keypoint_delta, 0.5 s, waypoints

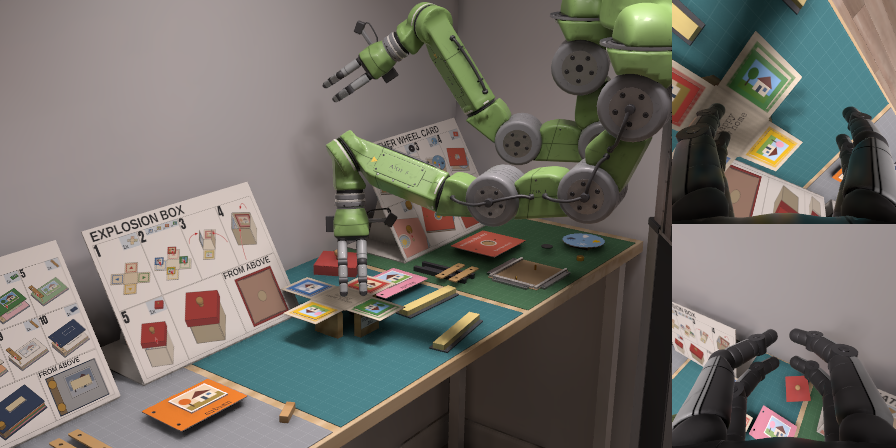R -7 392 2105, -79 57 20, 25 0 97, 12, tips 18 -14 147, 18 14 147, -18 14 147, -18 -14 147. L 23 713 1763, 2 97 -23, 0 -23 -97, 126, tips 18 74 147, 18 -74 147, -18 -74 147, -18 74 147. Base. Camera 833, 0 32 95, 100 1 0

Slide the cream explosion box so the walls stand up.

R500499500500502495502501503t500500500i500500500m500501500r500500500 L492497497513494496487502492t500500500i500500500m500500500r500500500 B500500500
